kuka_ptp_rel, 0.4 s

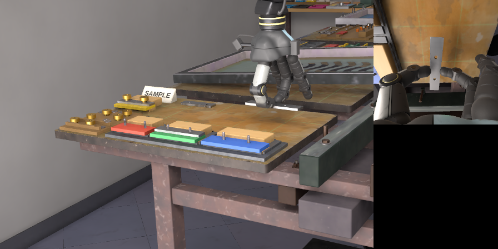R joints 4 45 10 89 -9 46 -29, 804 40 56, 0 1 -100, 78 62 1, 18, tips 0 -23 158, 30 100 173, 0 19 160, -30 111 168. Torso joints 589. Base. Camera 295 -1281 431, 21 94 -28, 97 -24 -6

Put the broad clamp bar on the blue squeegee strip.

PTP_REL {A1 6.63, A2 -6.03, A3 0.69, A4 12.36, A5 -0.55, A6 -6.58, A7 -6.57}
GRIP(4.0)
